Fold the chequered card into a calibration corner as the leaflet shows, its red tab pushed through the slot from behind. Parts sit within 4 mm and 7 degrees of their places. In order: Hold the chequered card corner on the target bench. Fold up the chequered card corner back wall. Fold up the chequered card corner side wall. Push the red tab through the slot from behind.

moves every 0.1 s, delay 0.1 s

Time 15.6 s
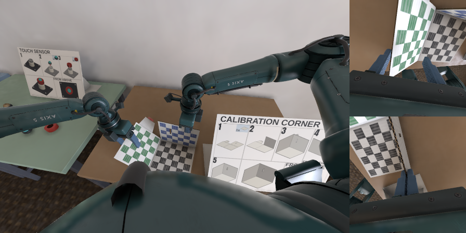C548 R510608325500600501527499596002e583532321 L455613313522597495594477474071e387542272

L529486491503501509500
L526490492503500510500
L522494494502500510500
L518496495502500508500
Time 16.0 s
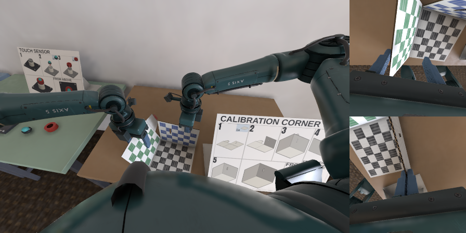C548 R510608325500600501527499596002e583532321 L466607310508600498596492473071e397537281

L513499496502500506500
L508500497501500504500
L504501499
hold
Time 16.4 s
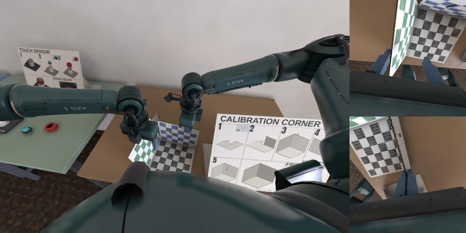C548 R510608325500600501527499596002e583532321 L471606309499600500596501473070e403535285

hold
L501500500
L501500500500500500460
R499502500 L503500500500500500460
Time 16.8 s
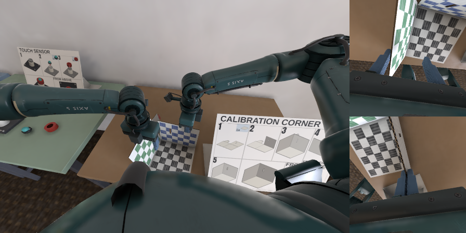C548 R510608325500600501527499596002e583532321 L472607309499600500596501473069e403536285

L504501501500499500460
L503501501500499499460
L501501501500500499460
L500500500500500500460
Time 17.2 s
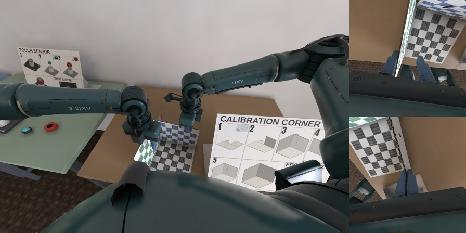C548 R510608325500600501527499596002e583532321 L473607309500600500597500474033e403536285

L500500500500500500467
hold
L500501501500500500500
L500502500500500501500
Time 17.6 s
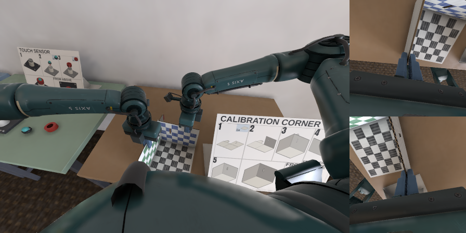C548 R510608325500600501527499596002e583532321 L472607309500600500597500474003e404536285

R499502500 L502504500501500503500
R499502500500501500500 L502505500501500503500
L502507500501500503500
hold
